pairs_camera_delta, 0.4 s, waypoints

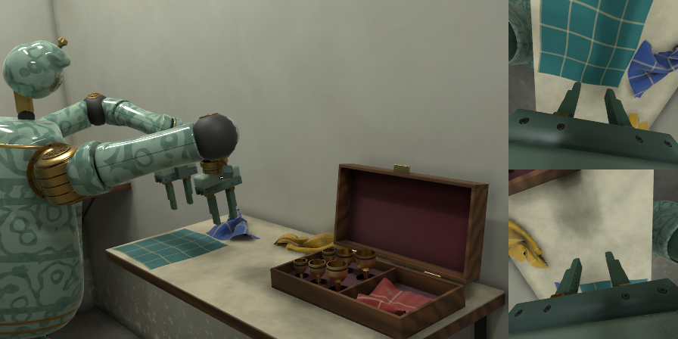R -74 118 1566, 17 95 26, -78 29 -56, 41. L -203 92 1739, 15 95 26, 78 -28 56, 41. Base. Camera 586, -8 -97 -21

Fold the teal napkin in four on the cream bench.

R: position x=-15 y=+10 z=+24 rotation rx=-0.3 ry=-0.1 rz=+0.7 | L: position x=-14 y=+10 z=+25 rotation rx=-0.3 ry=-0.1 rz=+0.7 | base forward=+0 left=+0 turn_left=+0.0
